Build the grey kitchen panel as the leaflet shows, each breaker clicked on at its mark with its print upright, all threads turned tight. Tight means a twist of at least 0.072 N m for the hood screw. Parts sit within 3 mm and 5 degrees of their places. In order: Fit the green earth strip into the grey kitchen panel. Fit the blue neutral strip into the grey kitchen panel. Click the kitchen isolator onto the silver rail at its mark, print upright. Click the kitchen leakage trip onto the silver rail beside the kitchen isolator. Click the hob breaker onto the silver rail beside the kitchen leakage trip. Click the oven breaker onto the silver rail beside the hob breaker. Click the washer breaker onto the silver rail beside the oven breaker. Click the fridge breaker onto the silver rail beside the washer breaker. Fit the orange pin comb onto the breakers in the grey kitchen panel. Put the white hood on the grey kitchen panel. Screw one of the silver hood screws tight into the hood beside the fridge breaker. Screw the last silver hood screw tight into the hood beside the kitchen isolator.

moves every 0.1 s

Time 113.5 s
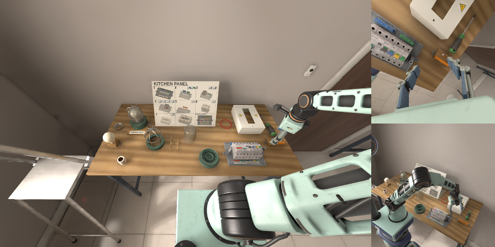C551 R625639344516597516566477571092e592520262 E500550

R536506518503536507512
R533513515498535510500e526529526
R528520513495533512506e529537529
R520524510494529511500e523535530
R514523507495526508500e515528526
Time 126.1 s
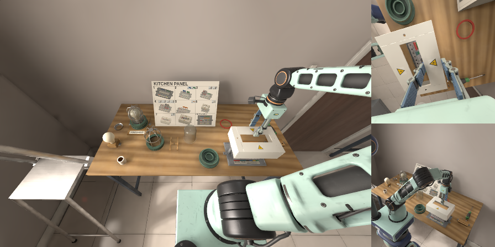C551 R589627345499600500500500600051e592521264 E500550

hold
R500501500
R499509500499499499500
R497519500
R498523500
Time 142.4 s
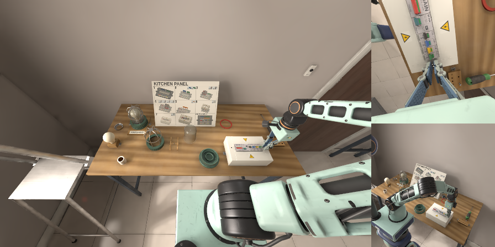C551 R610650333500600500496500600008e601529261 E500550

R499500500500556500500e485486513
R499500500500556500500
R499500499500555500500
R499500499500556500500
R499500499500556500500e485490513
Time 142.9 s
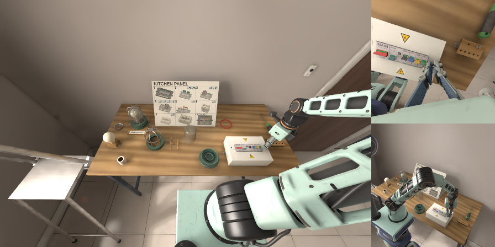C551 R610650333499600500590501544008e593522269 E500550

R498500499500556499500
R498500499500556499500
R498500499500556500500
R498500499500555500500e488494511
R497500499500556500500
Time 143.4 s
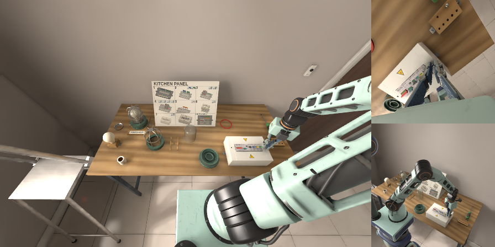C551 R610650333500600500582500443008e584517276 E500550

R497500499500556500500
R497500499500555500500
R497500499500555500500
R497500499500556500500e489497510
R496500500501552500510
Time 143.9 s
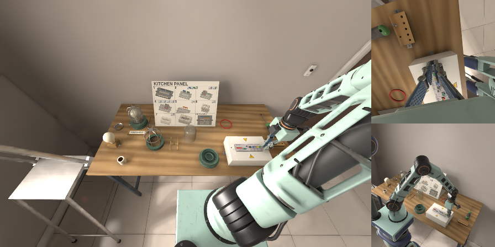C551 R610650333500600500491500400008e577515283 E500550

R496500500501532501505
R497500500500512501500
hold
R500500500500496500500
R500494500500476500500
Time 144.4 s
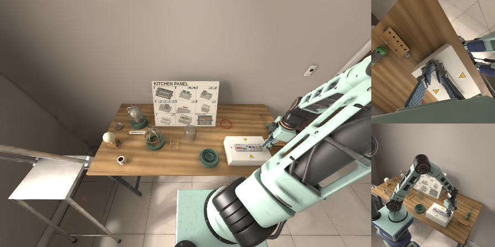C551 R610650333500600500464500407013e576515284 E500550

R500489500500455500500
R500488500499446500503
R500491500499444500500e508500485
R500495500500444500500e512502485
R501499499500444501500e513504487
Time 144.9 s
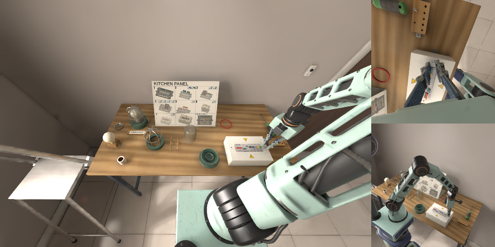C551 R610645333500600500556500417016e579514277 E500550

R500500500499444501500
R500501501499444500500
R501500500500445500500e515506487
R500500499500444500500
R501500500500444500500
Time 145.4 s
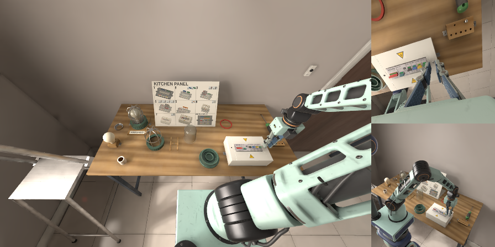C551 R610645333500600500600500508016e586517270 E500550

R499501501499444500500e517511486
R500501500499445500500
R501501500499445501500
R500502500499444501500
R500505500500444500500e519516487
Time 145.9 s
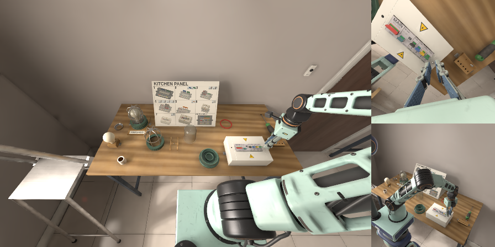C551 R610646333500600500541501591016e596523263 E500550

R500506500500445500500e521519486
R500507500500448500500
R500508500500467500500
R500508500
R500506500
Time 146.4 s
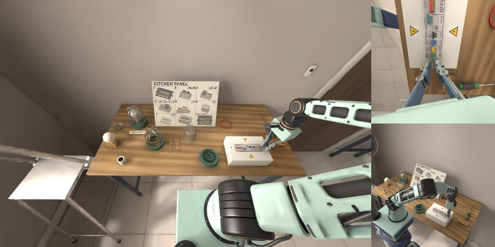C551 R610649333500600500472500596016e603531259 E500550

R500503500500500500484
hold
hold
hold
hold
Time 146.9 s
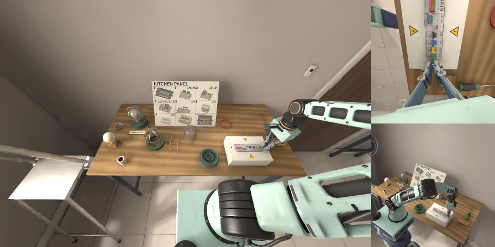C551 R610650333500600500472500596008e604531259 E500550

hold
hold
hold
R500500500500524500500
R500500500500547500500
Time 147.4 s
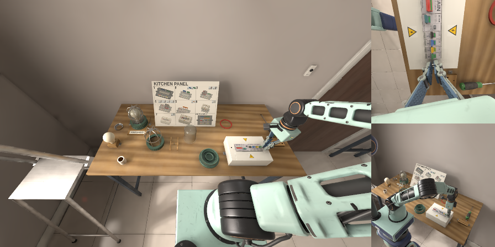C551 R610650333500600500477499597007e602530260 E500550

R500500500500555500500e485486514
R499500500500556500500
R499500500500556500500
R499500500500555500500e485488513
R499500499500556499500
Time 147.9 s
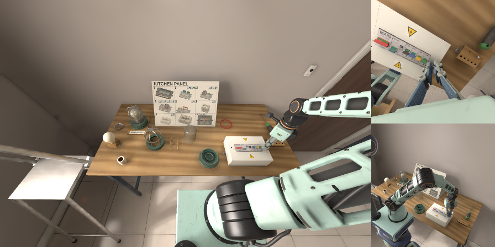C551 R610650333499600500579500562007e594523268 E500550

R499500499500556499500
R498500499500556500500
R498500499500556500500e486493512
R498500499500556500500
R498500499500556500500
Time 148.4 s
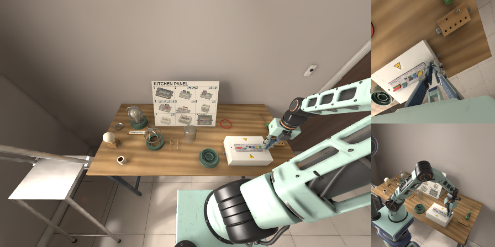C551 R610650333500600500592500462007e586518275 E500550

R497500499500556500500
R497500499500555500500
R497500499500555500500e489496510
R496500499500556500500
R496500500501556500500
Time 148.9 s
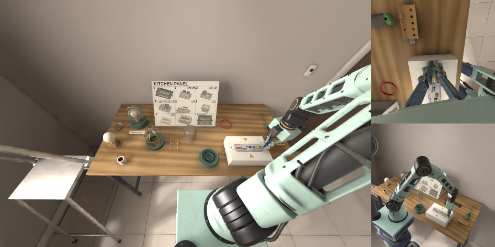C551 R610650333500600500512500401007e578515282 E500550

R496500500500552500510
R496500500500533500505
hold
hold
R499502500500500501500
